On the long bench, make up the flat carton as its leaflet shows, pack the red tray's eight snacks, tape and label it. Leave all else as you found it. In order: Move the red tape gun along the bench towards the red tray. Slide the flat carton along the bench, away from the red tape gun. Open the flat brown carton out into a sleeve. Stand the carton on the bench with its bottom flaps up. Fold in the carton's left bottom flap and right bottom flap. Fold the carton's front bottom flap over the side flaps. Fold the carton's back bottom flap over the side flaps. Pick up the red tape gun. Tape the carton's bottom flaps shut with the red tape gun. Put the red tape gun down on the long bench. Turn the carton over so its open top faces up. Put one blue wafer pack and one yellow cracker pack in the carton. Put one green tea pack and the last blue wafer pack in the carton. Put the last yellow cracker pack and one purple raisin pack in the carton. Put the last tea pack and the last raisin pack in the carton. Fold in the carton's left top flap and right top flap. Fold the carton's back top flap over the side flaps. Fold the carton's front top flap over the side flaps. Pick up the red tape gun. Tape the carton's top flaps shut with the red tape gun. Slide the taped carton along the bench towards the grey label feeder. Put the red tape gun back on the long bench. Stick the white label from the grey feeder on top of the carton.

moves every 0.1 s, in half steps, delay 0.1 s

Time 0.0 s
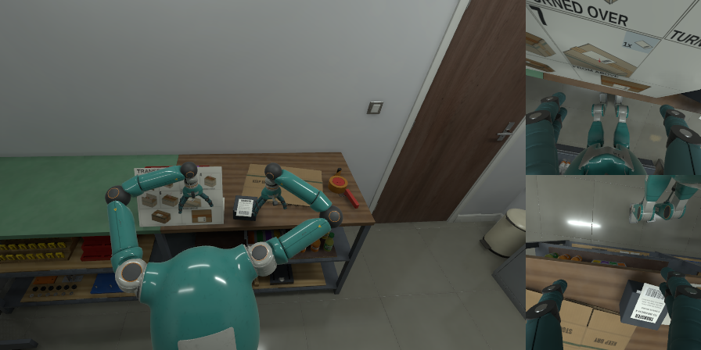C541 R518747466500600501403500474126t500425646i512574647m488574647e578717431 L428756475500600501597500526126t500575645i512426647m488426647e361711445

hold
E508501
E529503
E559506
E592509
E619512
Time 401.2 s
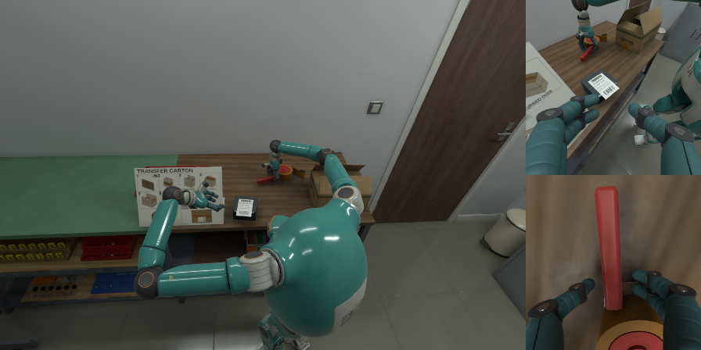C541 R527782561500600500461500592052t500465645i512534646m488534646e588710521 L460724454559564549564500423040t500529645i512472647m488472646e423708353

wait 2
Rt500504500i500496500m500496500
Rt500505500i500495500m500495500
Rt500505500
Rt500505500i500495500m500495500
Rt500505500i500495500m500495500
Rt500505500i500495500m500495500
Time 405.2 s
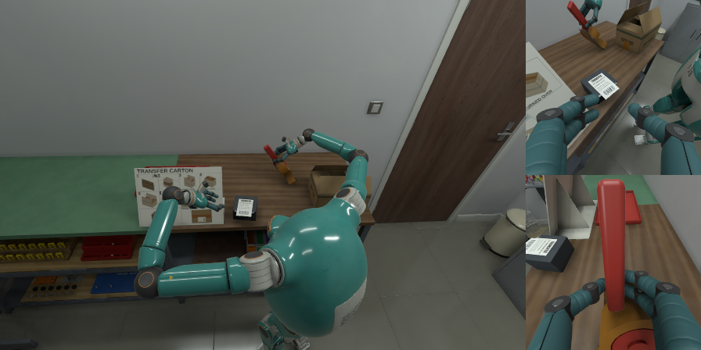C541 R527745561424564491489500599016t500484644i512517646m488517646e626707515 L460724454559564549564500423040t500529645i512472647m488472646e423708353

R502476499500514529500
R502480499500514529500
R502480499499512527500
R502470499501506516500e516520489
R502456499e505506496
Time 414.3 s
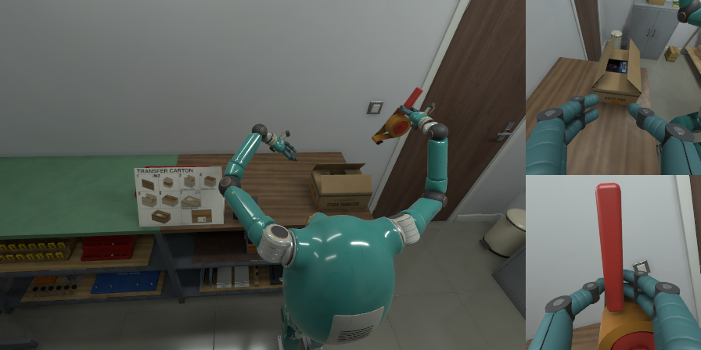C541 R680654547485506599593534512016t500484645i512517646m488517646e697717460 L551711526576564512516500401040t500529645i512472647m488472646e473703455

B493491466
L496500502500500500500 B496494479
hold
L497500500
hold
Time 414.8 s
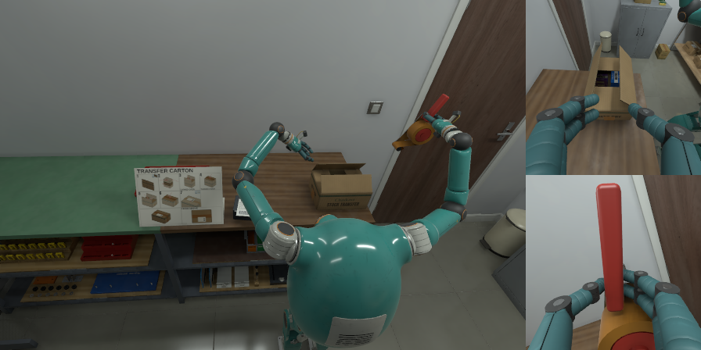C541 R698654535494506600594534503016t500484645i512517646m488517646e709717443 L567711526576565505507500400040t500529645i512472647m488472646e486703464

hold
hold
hold
hold
hold
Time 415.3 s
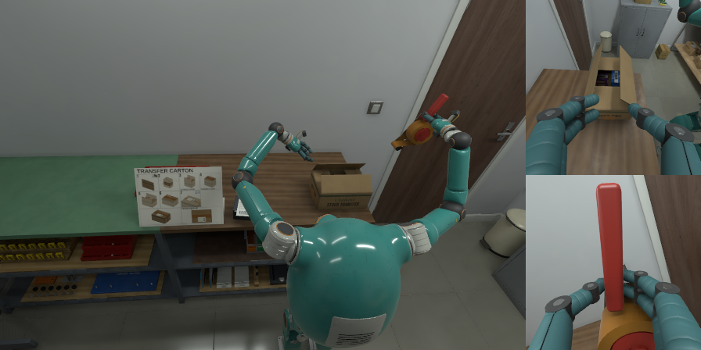C541 R697654535494506600594534503016t500484645i512517646m488517646e709717443 L566711526576564505507500400040t500529645i512472647m488472646e486703464

R500522497 L498516499t500505500i500495500m500495500
R501548496 L501534498t500513500i500487500m500487500
R502572497 L501544498500502500500t500520500i500479500m500479500
R502580497500502500500 L502540497t500521500i500478500m500478500
R501596496 L501538498t500514500m500485500
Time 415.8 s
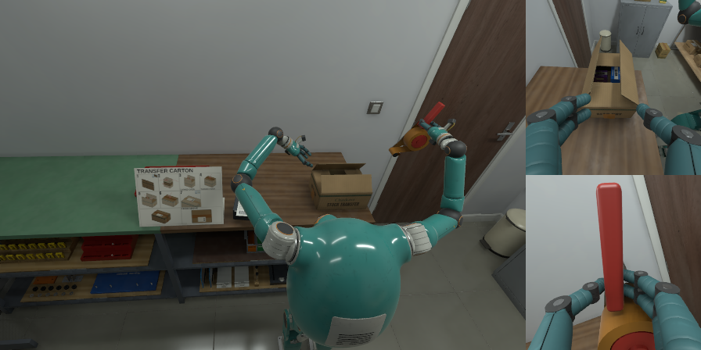C541 R697666534494506600594534503016t500484645i512517646m488517646e709726441 L567718526576564505506500400071t500545645i512457647m488457647e485706463

R502598494 L501530498
R502596494 L501516498
R502590494500502500500e485566455
R501578496
R501566496
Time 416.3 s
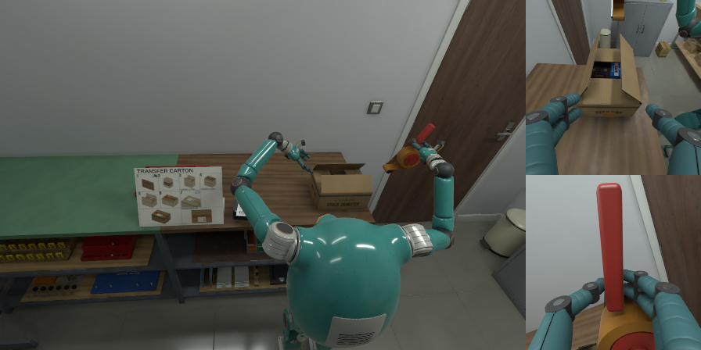C541 R698693533496506600594534502016t500484645i512517646m488517646e705747430 L567724525576564505506500400092t500555645i512446647m488446647e484710463

R500554497
R501540498
R501520498
hold
hold
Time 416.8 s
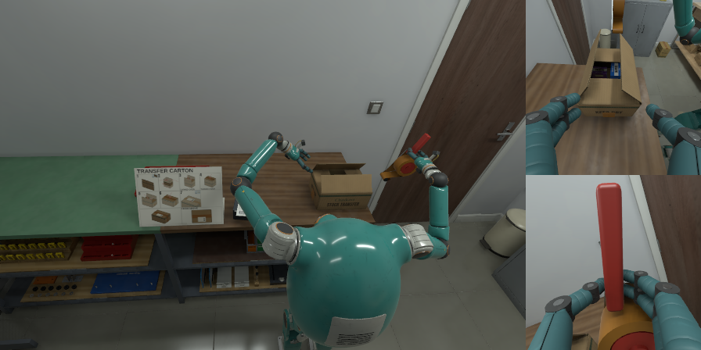C541 R698704533496506600594534502016t500484645i512517646m488517646e701756424 L567724525576564505506500400092t500555645i512446647m488446647e485710463

Rt500525487m500475487
hold
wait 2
R500496500
hold
hold
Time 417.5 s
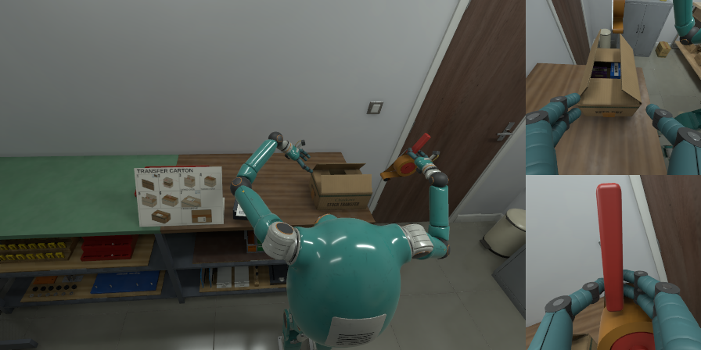C541 R698704533496506600594534502016t500484645i512517646m488516646e701756424 L567724525576564505506500400092t500555645i512446647m488446647e485710463

R498498499
hold
R507506501499500507500 L507502501
R523524506501500518500 L520508503503500500500
R538538510498500529500 L536514506
R545546510498500534500 L549520506504500501500
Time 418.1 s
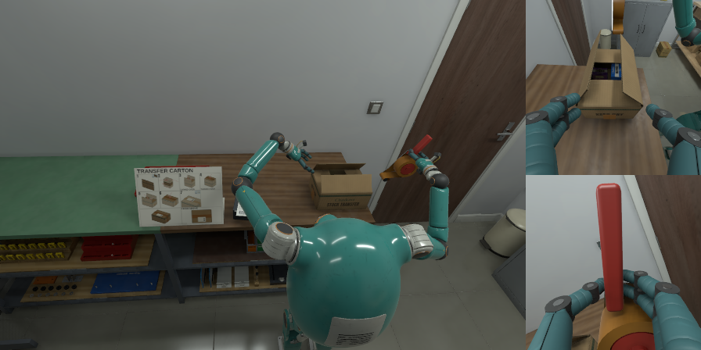C541 R701708534495506600590543502016t500484645i512517646m488516646e700757423 L570725526577564505506501400092t500555645i512446647m488446647e486710463

R548548510499500537500 L559522509506500499500
R548552513497500539500 L565528508506500499500
R544552512497500539500 L564536510504498501500
R538558510499500537500 L557546509504498501500e531516512
R525570507499500537500 L543554506504500501500e522522507
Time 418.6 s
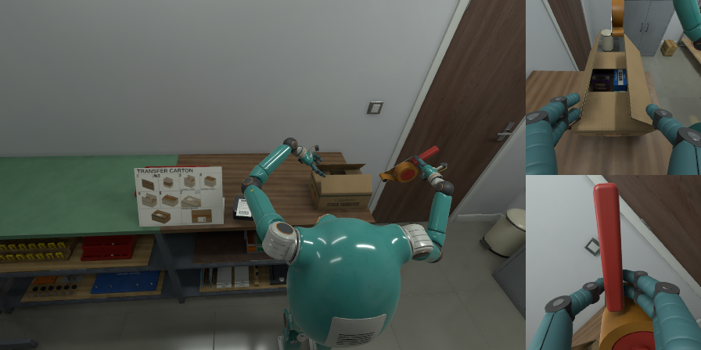C541 R714722537492506600570572501016t500484645i512516646m488517646e696762423 L587733529576564508506505400092t500555645i512446647m488445646e496714467

R509584505497500536500 L529558502503500500500e516528500
R494586501497500533500 L517556498m500502500
R486582499498500529500 L508554499m500504501
R483578499497500526500 L504554498
R483564499498500522500 L503550500m500505501
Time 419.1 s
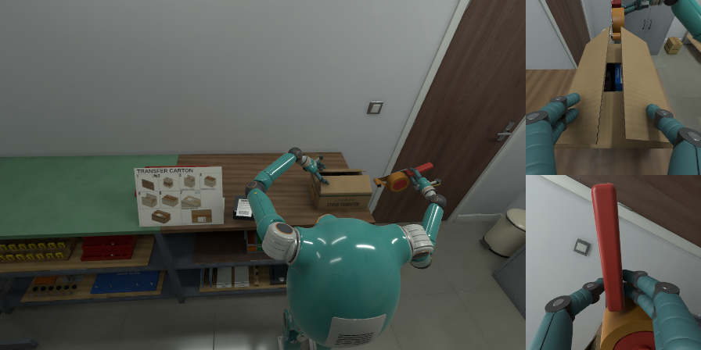C541 R714745538490505599545589500016t500484645i512516646m488517646e687771420 L593746529577563510507508401093t500555645i512446647m488443646e500720467

R487550500498500516500 L501548498m500506502
R492536501498500512500 L501546498m500507502
R494522501501500508500 L501538498
R498508503501500506500 L501528498t500502501m500505501
R500498503 Lt500502501
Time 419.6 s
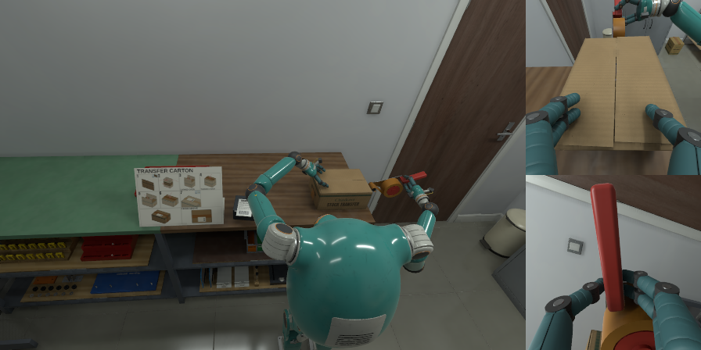C541 R711757537489505599534594499016t500484645i512516646m488517646e680776418 L593751530577563511507508401091t500554645i512446647m488445647e501724467

hold
Lt500503500
hold
hold
R503496505
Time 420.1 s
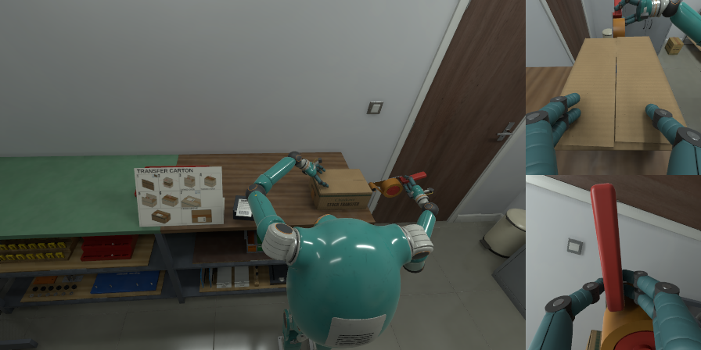C541 R711756537489505599534594499016t500484645i512516646m488517646e680776418 L593751530577563511507508401091t500554646i512446647m488446646e501724467

Lt500503500
hold
hold
R491508505500502510500 Lt500504500
R481520508498502519500
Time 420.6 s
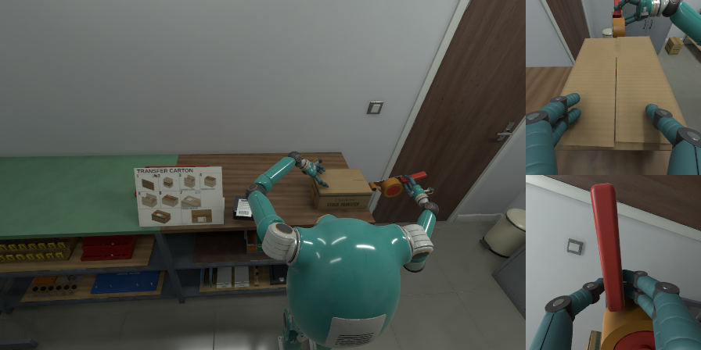C541 R711756538490505599534594499016t500484645i512516646m488517646e680776418 L593751530577563511507508401091t500554646i512446647m488446646e501724467

R477522507498502519500
R479518507499502514500
R483512505498502509500 Lt500504500
R485504503498500506500
hold
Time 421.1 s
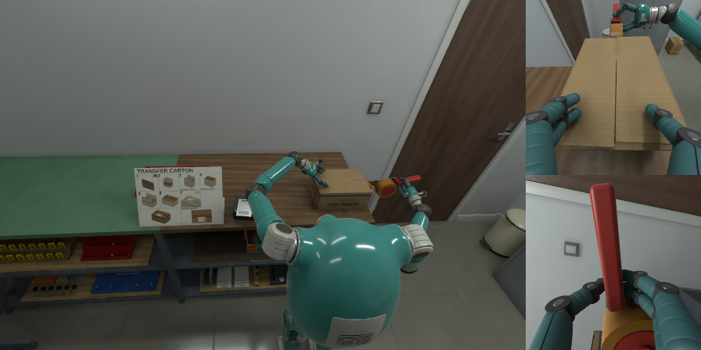C541 R705761539491505599522597497016t500484645i512516646m488517646e674778418 L593751530577563511507508401091t500554646i512446647m488446646e501724467

R499500502500500503500
Lt500505500
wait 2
Lm500503502
R499502502
hold
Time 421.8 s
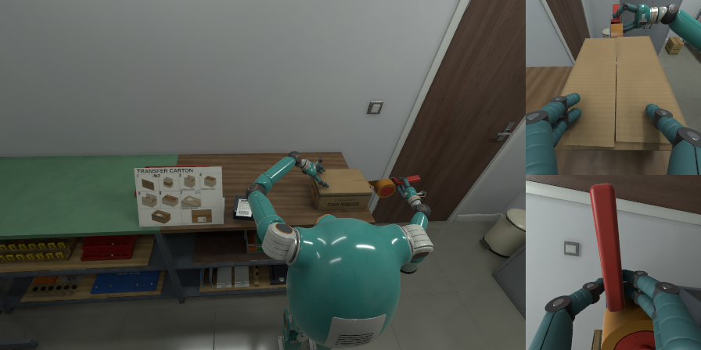C541 R705761539491505599522598497016t500484645i512516646m488517646e674779418 L593751530577563511507508401091t500555646i512446647m488446647e501724467

R500502503 Lm500503501
hold
hold
Lm500502501
R499500502 Lt500505499m500502500
R494500501
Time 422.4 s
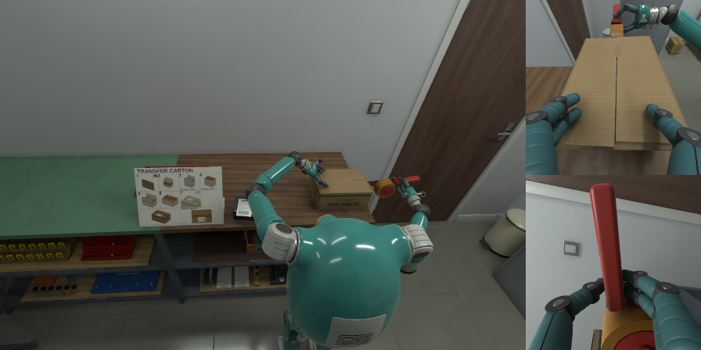C541 R705762539491505599522598497016t500484645i512516646m488517646e674779418 L593751530577563511507509401091t500555646i512446647m488447647e501724467

R494500501
Lm500501501
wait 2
R493502502
R490502503
Lt500506500
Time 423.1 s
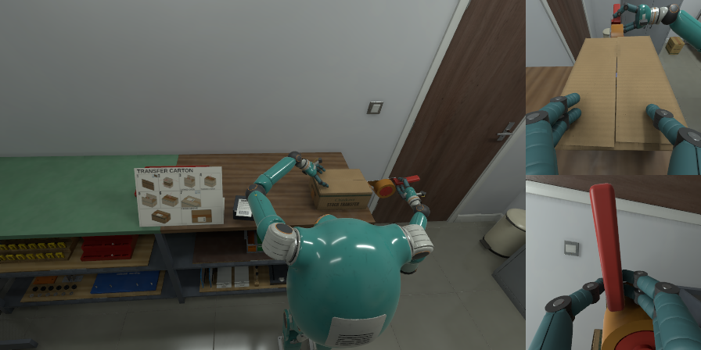C541 R704761539491505600522598497016t500484645i512516646m488517646e673779418 L593751530577563511507508401092t500555645i512446647m488447647e501724467

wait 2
Lm500500501
R493500502
R493492502
R493482502t500524488i500477489
R493472502
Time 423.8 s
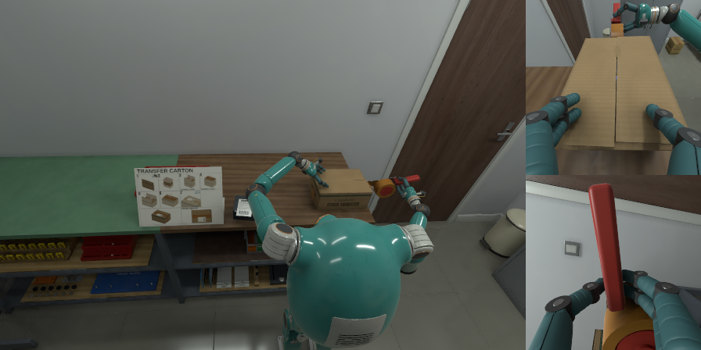C541 R704760539491505600522598497016t500484645i512516646m488518646e673779418 L593751530577563511507508401092t500555645i512446647m488447647e501724467

R493466502
R496468502 Lm500499500
R496466502500498500500
R498444503502498488500
R498418503501500476500
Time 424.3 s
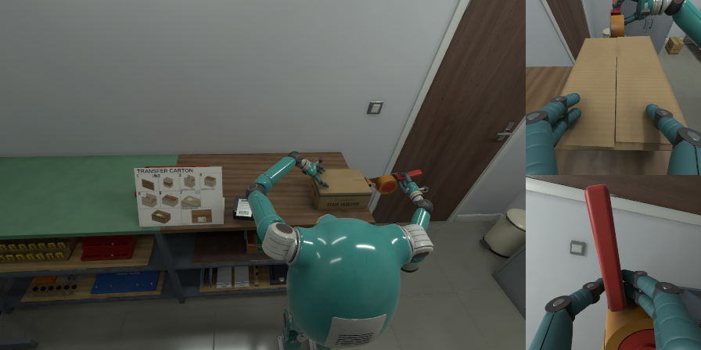C541 R704751539491505599525597497016t500484645i512516646m488518646e675778420 L593751530577563511507508401092t500555646i512446647m488446646e501724467

R493414502502500468500
R489426501502500468500
R483434499502500468500
R480436499503500467500
R474442500503500467500 Lm500499501
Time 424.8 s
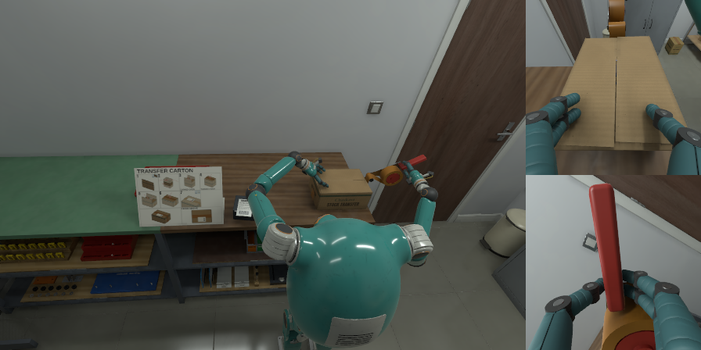C541 R700730538492505600553584500016t500484645i512516646m488518646e683772424 L593751530577563511507508401092t500555646i512446647m488446646e501724467

R472446500503500467500
R467450500503500467500
R466454498502500466500e522480507
R462458500502500466500
R459462500503498467500
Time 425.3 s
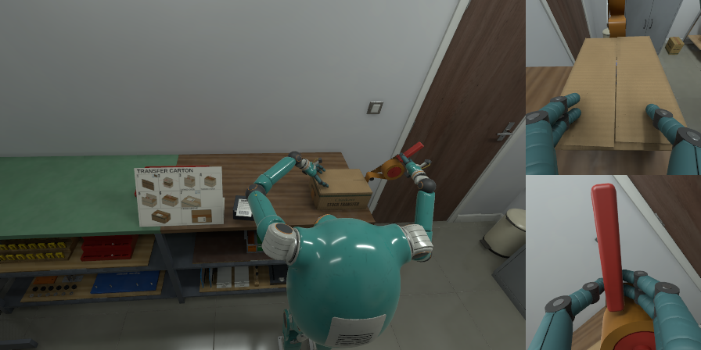C541 R692716538495505600579562502016t500484645i512516646m488517646e688767427 L593751530577563511507508401092t500555646i512446647m488446647e501724467

R454466500503498467500 Lt500507500
R456466498502500466500
R453470498502500466500
R450474499503500467500 Lt500507499
R448478497503500467500
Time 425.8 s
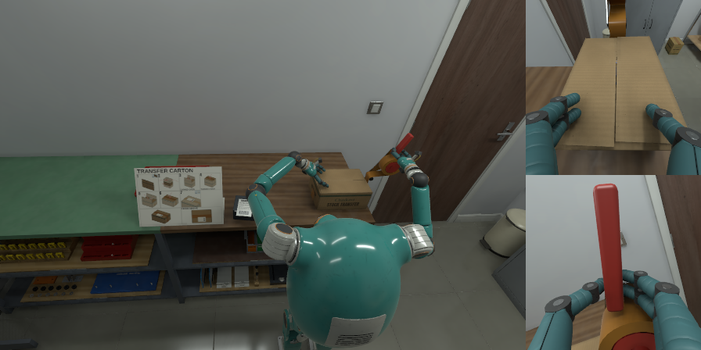C541 R679706537495503600595533503016t500484645i512516646m488517645e691762431 L593751530577563511507508401092t500555646i512446647m488446647e501724467

R447480499502500466500
R446484498503498464500
R446490498502498466500e509482515 Lt500507499
R444494499502500466500e508482516
R450496499503500467500 Lm500498501
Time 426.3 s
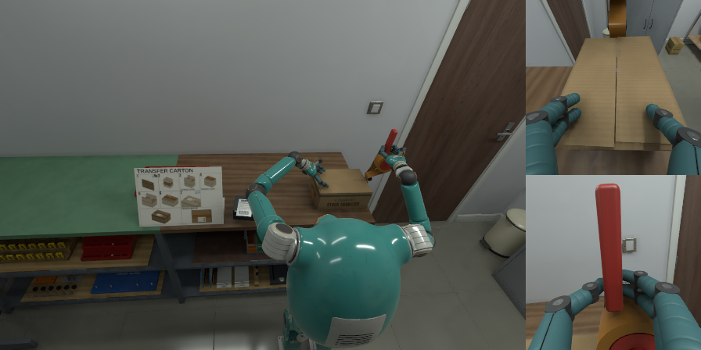C541 R664702535496502600600500504016t500483645i512516646m488516645e692758435 L593751530577563511507508401092t500555646i512446647m488446647e501724467

R468498498502500478500
Lm500498500
R500500503
hold
Rt500526487m500477489 Lm500498500
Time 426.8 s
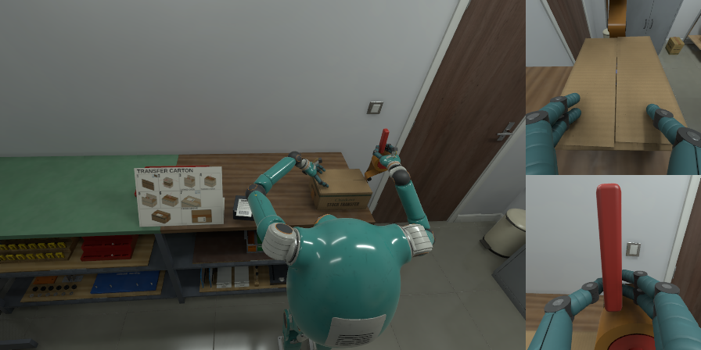C541 R658701535497501600599487503016t500483645i512516646m488515645e692756438 L593751530577563511507508401092t500555646i512446647m488446646e501724467

hold
R486504502499496494500
R457508499500490487500 Lm500498501
R451512497500490487500
R468518498 Lt500506499
R489518501
